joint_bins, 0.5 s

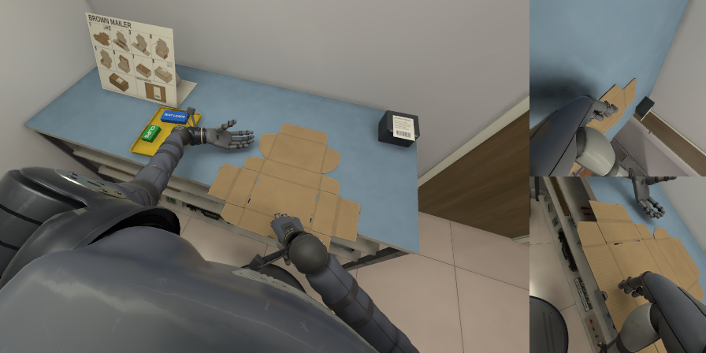R joints 5 15 -66 124 -2 -86 26, 254 47 840, -11 -9 -99, 73 67 -14, 96, tips 15 -12 123, 21 106 124, 4 106 125, -13 107 122, -28 104 102. L joints 14 31 5 53 114 -77 58, 549 335 899, 34 -83 44, -45 27 85, 96, tips 15 12 123, 22 -104 125, 4 -106 125, -13 -107 122, -28 -104 102. Torso joints 770. Base. Head 26 60. Camera 110 29 1464, 45 22 -87, 44 -90 0

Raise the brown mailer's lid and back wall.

125 131 127 117 126 143 129 255 128 128 128 128 128 128 128 128 128 128 128 128 128 128 128 128 128 128 127 128 128 128 255 128 128 128 128 128 128 128 128 128 128 128 128 128 128 128 128 128 128 128 128 128
